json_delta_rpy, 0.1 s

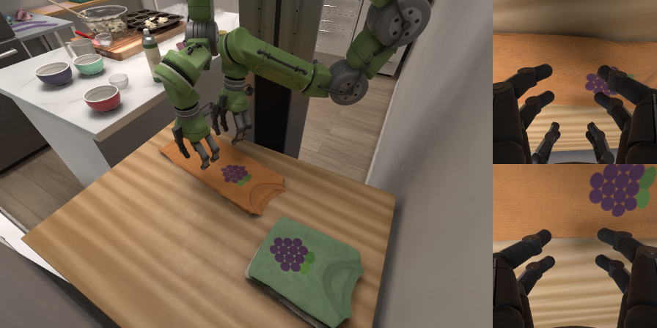R 304 -137 96, -3 1 -100, 41 91 0, 52, tips 18 -34 146, 18 34 146, -18 34 147, -18 -34 146. L 187 -84 98, 18 -8 -98, 41 91 0, 52, tips 19 34 146, 18 -34 146, -18 -34 146, -18 34 146. Base. Camera 739 138 578, -66 -20 -72, -28 96 -2

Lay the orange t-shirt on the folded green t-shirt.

{"right": {"position": {"x": -0.2, "y": -0.4, "z": -3.3}, "grip": 0.41}, "left": {"position": {"x": -0.3, "y": -0.4, "z": -3.3}}}
